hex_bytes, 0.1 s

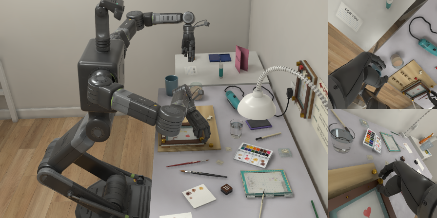R 113 1064 1452, 0 100 0, 65 0 -76, 24, tips 15 27 124, 24 66 126, 7 66 125, -10 42 57, -22 41 52. L 98 916 2006, -12 47 -88, -6 -88 -46, 23, tips 15 -27 124, 24 -66 125, 6 -66 125, -10 -40 66, -21 -39 59. Base. Camera 1117, -3 53 85, 100 5 0

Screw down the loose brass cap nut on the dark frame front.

800800800800800800A9C8008008008008008008008008008017E880F8057FA816800800800800800800C14800800800800800800800800800800800800800800800800800800
